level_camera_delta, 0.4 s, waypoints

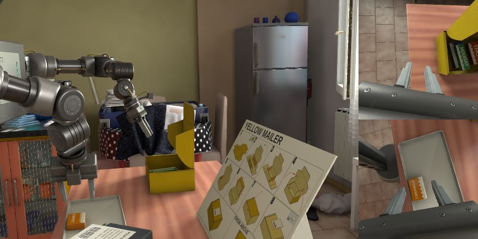R -281 332 924, -8 90 43, 98 0 20, 60. L -136 277 1478, 47 88 -5, -11 0 -99, 30. Base. Camera 420, -1 15 99, 100 4 0

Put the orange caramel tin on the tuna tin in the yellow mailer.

R492558495499496500500 L501500500
